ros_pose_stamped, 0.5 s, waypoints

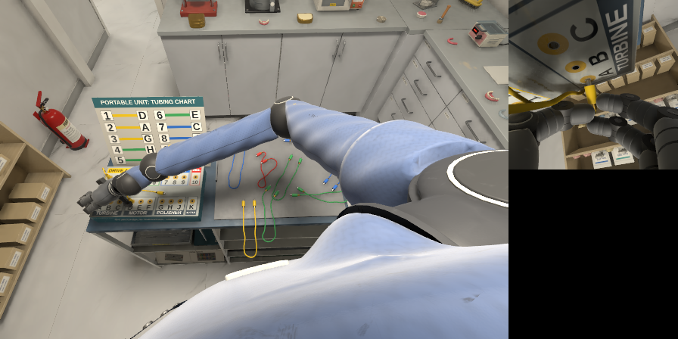R 712 341 95, 44 68 -59, -68 68 28, 0, tips 0 -10 160, 15 12 161, -15 3 160. Base. Head -25 58. Camera 119 -32 899, 47 -22 -85, -43 -90 0
pose: {position: {x: 0.7120, y: 0.3409, z: 0.0951}, orientation: {x: -0.283, y: 0.844, z: 0.285, w: 0.355}}
gripper: {position: 0.0000}
thumb: {thumb_x: 0.0000, thumb_y: -0.0100, thumb_z: 0.1601}
index: {index_x: 0.0152, index_y: 0.0125, index_z: 0.1608}
middle: {middle_x: -0.0152, middle_y: 0.0034, middle_z: 0.1602}
base: {forward: 0.0000, left: 0.0000, turn_left: 0.000}
head: {pan: -0.441, tilt: 1.017}

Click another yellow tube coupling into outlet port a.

pose: {position: {x: 0.7013, y: 0.3292, z: 0.0961}, orientation: {x: -0.284, y: 0.845, z: 0.285, w: 0.352}}
thumb: {thumb_x: 0.0000, thumb_y: -0.0030, thumb_z: 0.1551}
index: {index_x: 0.0152, index_y: 0.0055, index_z: 0.1580}
middle: {middle_x: -0.0152, middle_y: -0.0016, middle_z: 0.1573}
head: {pan: -0.439, tilt: 1.017}
